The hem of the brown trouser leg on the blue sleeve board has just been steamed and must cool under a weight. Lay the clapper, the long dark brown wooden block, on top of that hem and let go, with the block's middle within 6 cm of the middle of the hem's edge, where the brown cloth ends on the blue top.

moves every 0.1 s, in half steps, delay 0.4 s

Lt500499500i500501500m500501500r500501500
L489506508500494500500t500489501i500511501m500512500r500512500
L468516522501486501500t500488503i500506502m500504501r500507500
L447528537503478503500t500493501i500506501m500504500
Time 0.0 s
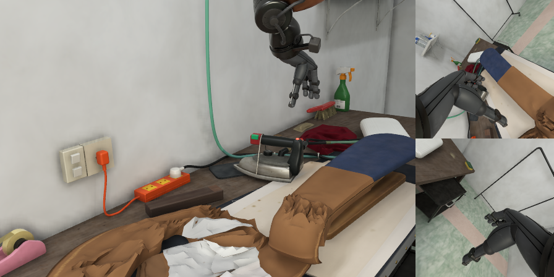C517 R720557467500600500566500575081t513490603i518589604m503590605r489590602e716481377 L549549469499600500435499424081t513510603i518411604m503411605r489410602e594475426

L430536548501470504500t500496500i500504500m500504500r500504500
L422538552501466504500t500486500i500509500
L421540553501466504500t500499499i500501499
L421540553503466506500t500492500i500503500m500503500
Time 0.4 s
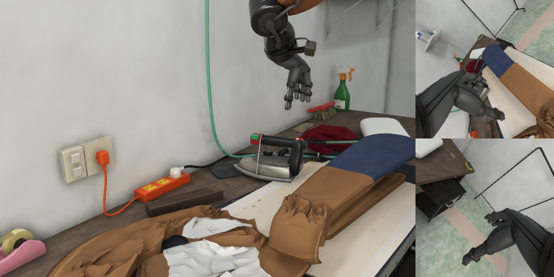C517 R720557467500600500566500575081t513490603i518589604m503590605r489590602e717481377 L544552473499600500440499420071t513501605i518418606m503417606r489418602e592476427

L421540553503464506500t501478497i500513500m500509499
L422542552504464504500t500505500i500499500m500501500
L424546553504466504500t500510499
L425552552503466506500i500491499
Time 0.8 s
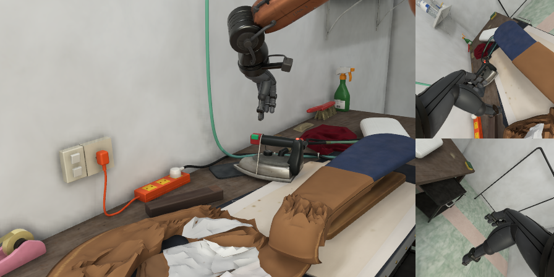C517 R720557467500600500566500575081t513490603i518589604m503590605r489590602e717481377 L526561486496600500464499407059t513494605i518424606m503422606r490422602e579485436

L428556549503464506500m500498500
L430558548503464506500
L434562547503466506500t500501500
L435568545503466506500
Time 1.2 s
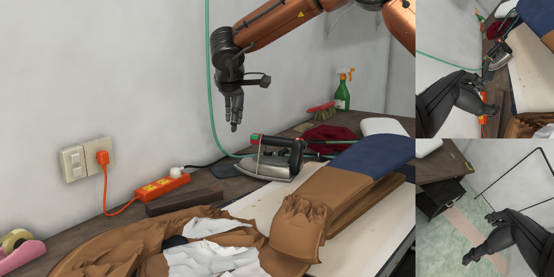C517 R720557467500600500566500575081t513490603i518589604m503590605r489590602e717481377 L509571497493600501489500401060t513496605i518424606m503423606r490422602e570496444

L438572542503464506500
L444578540503464506500
L447580537503464506500
L454574530501468504500
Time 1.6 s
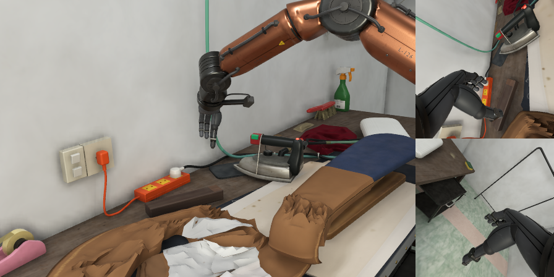C517 R720557467500600500566500575081t513490603i518589604m503590605r489590602e717481377 L494585507489599500515502401064t513499604i518422605m503423605r490422602e563510451

L466562525501474504500
L478538515503484503500
L491516505
hold
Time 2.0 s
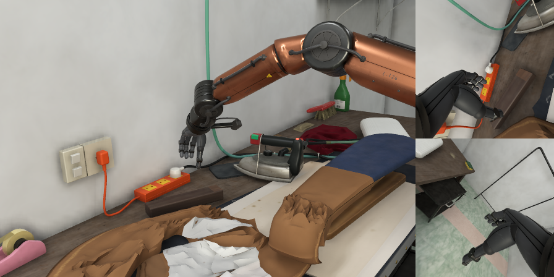C517 R720557467500600500566500575081t513490603i518589604m503590605r489590602e717481377 L483601515487599498539504408064t513499604i518422605m503423605r490422602e559528458

hold
hold
hold
hold
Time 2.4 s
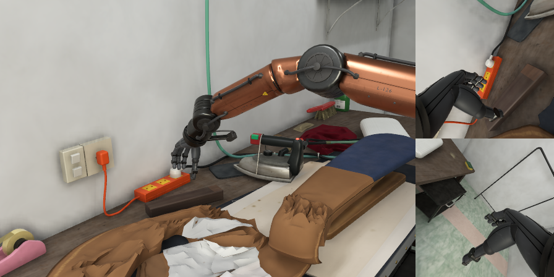C517 R720557467500600500566500575081t513490603i518589604m503590605r489590602e717481377 L480607517486599498545505411064t513499604i518422605m503423605r490422602e558535460

L499498499
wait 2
L500502500
L494518500501498501500
L489538500503498503500
L486558500503500503500
L484566501506502503500
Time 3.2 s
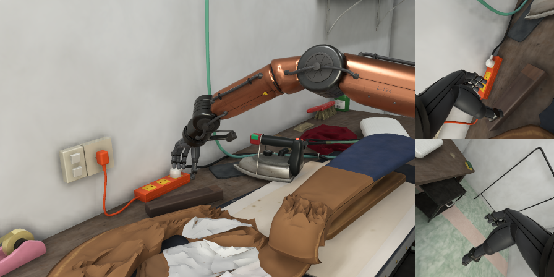C517 R720557467500600500566500575081t513490603i518589604m503590605r489590602e717481377 L480606517486599498545505411064t513499604i518422605m503423605r490422602e558534460

L489566500
L493558498503500503500
L497544500503500503500
L499532501
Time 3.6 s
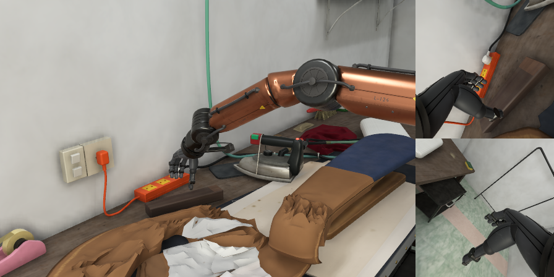C517 R720557467500600500566500575081t513490603i518589604m503590605r489590602e717481377 L477618517484599501545508411064t513499604i518422605m503423605r490422602e555545458

L500518500
hold
hold
L500498500
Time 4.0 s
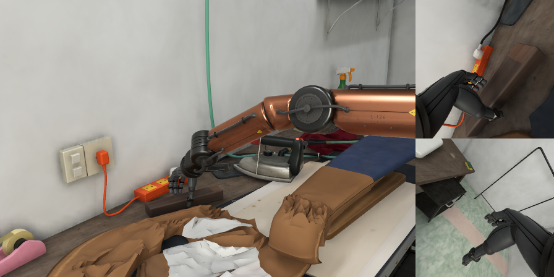C517 R720557467500600500566500575081t513490603i518589604m503590605r489590602e717481377 L476628518482598503545510411064t513499604i518422605m503423605r490422602e553555456

Lt500494500i500505500m500505500r500505500
L500502500
Lt500494500i500505500m500505500r500505500
L501502499t500495500i500505500m500505500r500505500
L501502499t500495500i500505500m500505500r500505500
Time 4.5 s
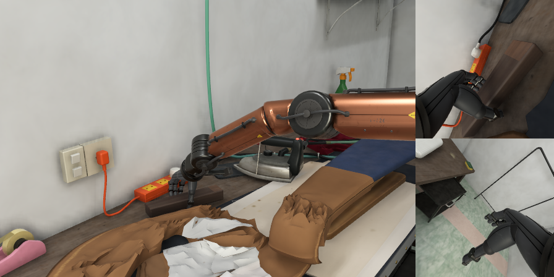C517 R720557467500600500566500575081t513490603i518589604m503590605r489590602e717481377 L476629517482598503545511411064t513499604i518422605m503423605r490422602e553556456

L500502500t500495500i500505500m500505500r500505500
L501502501t500495500i500505500m500505500r500505500
L501502501t500501500i500505500m500505500r500505500
L500502500t500501500i500505500m500506500r500505500
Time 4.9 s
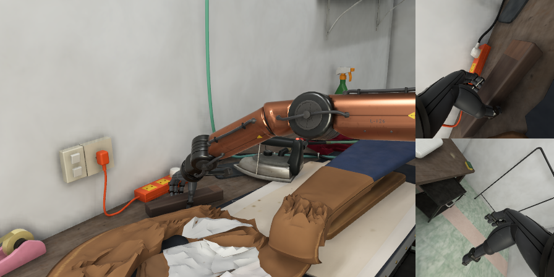C517 R720557467500600500566500575081t513490603i518589604m503590605r489590602e717481377 L476629517482598503545510411052t513493604i518428605m503428606r490428602e553556456

L500504500t501492499m500502499r500501500
Lt502474495i500511498m500505498r500503499
Lt504459488i500518496m500509497r500505499
L500502500t504457485i499521494m500511497
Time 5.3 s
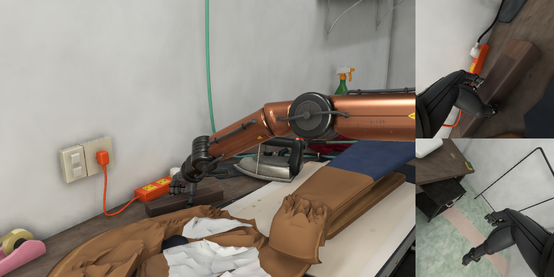C517 R720557467500600500566500575081t513490603i518589604m503590605r489590602e717481377 L476630518482598503545511411044t512490604i518434605m503434606r490433602e553557456

Lt504457484i499523493m500514496
Li499524493
Lr501506499
L500498500
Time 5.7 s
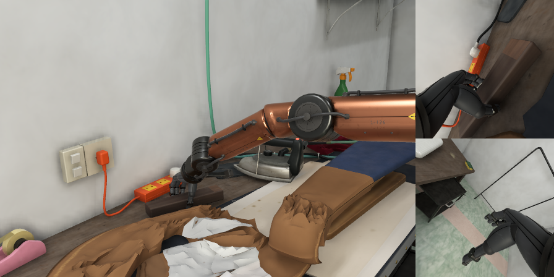C517 R720557467500600500566500575081t513490603i518589604m503590605r489590602e717481377 L477630517482598503545510411040t513488604i518436605m503435605r489435602e553557456

L500494500
L499488501
L499480501
L500470500
L500464500
L501452501
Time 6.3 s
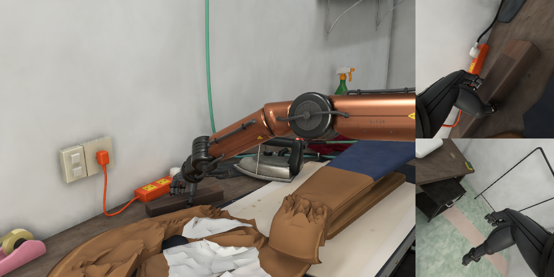C517 R720557467500600500566500575081t513490603i518589604m503590605r489590602e717481377 L477630517483598502545510411040t512488604i517436605m503435605r490435602e553556456

L504442499
L511426497
L520412495
L531410492
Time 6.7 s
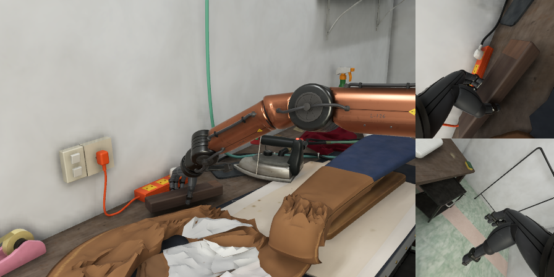C517 R720557467500600500566500575081t513490603i518589604m503590605r489590602e717481377 L476625518482598503545510411040t513488605i517436605m503436605r490435602e553551457

L541414488
L544424488
L543434490
L527462494
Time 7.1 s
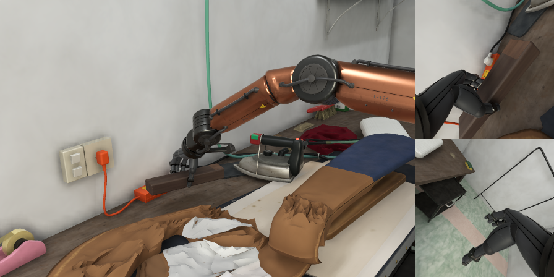C517 R720557467500600500566500575081t513490603i518589604m503590605r489590602e716481377 L480608517482598503545511411040t513488605i517436605m503436605r490435602e557530457

hold
hold
hold
L524486493499508499500t502458483m501513497
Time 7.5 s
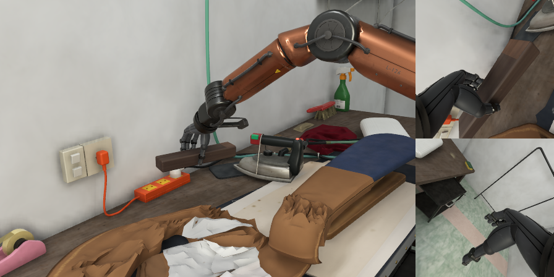C517 R720557467500600500566500575081t513490603i518589604m503590605r489590602e716481377 L488593515482598503545511411040t513488605i517436605m503436605r490435602e563514455

L554476487499518499500
L578470481500528500500
L592470475497532500500e530434465
L601474475496534498500e536438471
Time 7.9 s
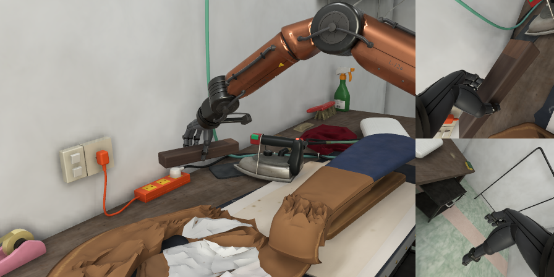C517 R719557467500600500566500575081t513490603i518589604m503590605r489590602e717481377 L489593515482598503545511411040t513488605i517436605m503436605r490435602e563514455

L605482477497536497500
L604488475499536499500
L604494473499536499500
L605496474497536497500
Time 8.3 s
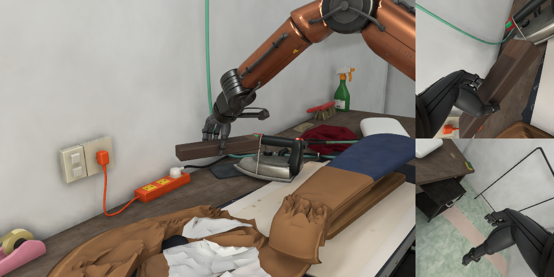C517 R720557467500600500566500575081t513490603i518589604m503590605r489590602e716481377 L507587510483599505525509404040t513488604i517436605m503435605r490435602e569499447

L605498474496536498500
L604498475496536498500
L604498475497536497500
L604498475497536497500
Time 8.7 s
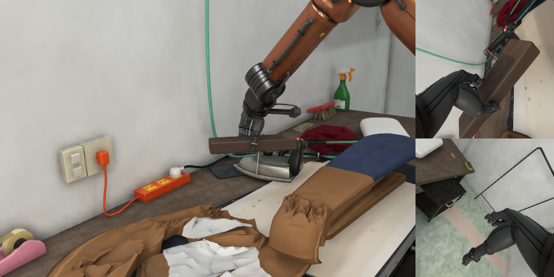C517 R720557467500600500566500575081t513490603i518589604m503590605r489590602e717481377 L529586505486599507499507400040t513488604i517436605m503435605r490435602e576489441

L605498474497536497500t501458483
L605502474497536497500
L600508477496536498500
L581524481496536498500
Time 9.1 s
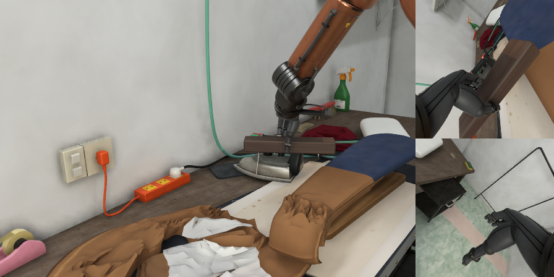C517 R720557467500600500566500575081t513490603i518589604m503590605r489590602e717481377 L552586500488599508473505404040t513488604i517436605m503435605r490435602e583483437

L561540486499534499500
L536544491499528499500
L517540495499522499500
L507532499499512499500
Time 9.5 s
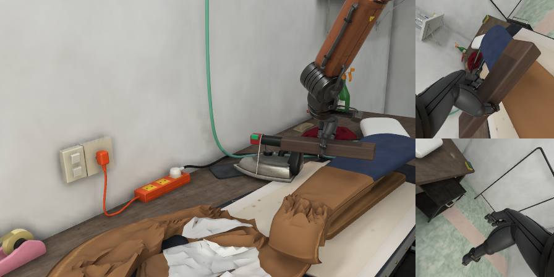C517 R720557467500600500566500575081t513490603i518589604m503590605r489590602e717481377 L573587495491599509448503415040t512488604i517436605m503435605r490435602e587481436

L503524500
L501516499
L500510497500500500500
L499508499
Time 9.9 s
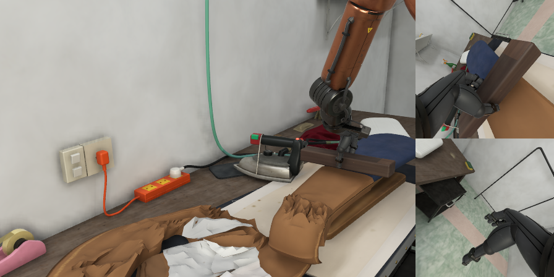C517 R720557467500600500566500575081t513490603i518589604m503590605r489590602e716481377 L580596493494599509433503426040t512488604i517436605m503435605r490435602e583485440

hold
L500506500
hold
hold
